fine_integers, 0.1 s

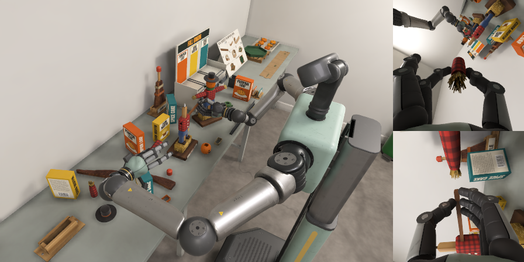R 647 -289 208, 100 6 -1, -2 2 -100, 4, tips 0 -13 144, 23 9 146, 0 9 146, -23 9 146. L 559 290 350, 2 -100 -8, 86 6 -51, 24, tips 0 21 144, 23 -78 145, 0 -20 146, -23 -86 142. Base. Camera 76 906 1095, 34 -70 -63, -87 -48 6
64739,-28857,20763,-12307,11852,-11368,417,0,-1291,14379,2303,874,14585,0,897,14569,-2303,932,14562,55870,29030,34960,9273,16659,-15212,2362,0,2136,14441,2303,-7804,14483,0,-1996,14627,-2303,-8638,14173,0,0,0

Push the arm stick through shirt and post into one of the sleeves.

64690,-26913,20780,-12299,11856,-11360,0,0,644,13453,2303,-168,14170,0,-271,14005,-2303,-230,14005,55894,29075,34939,9261,16663,-15226,853,0,735,13942,2303,-7769,14499,0,108,13823,-2303,-8868,13990,5,-7,4
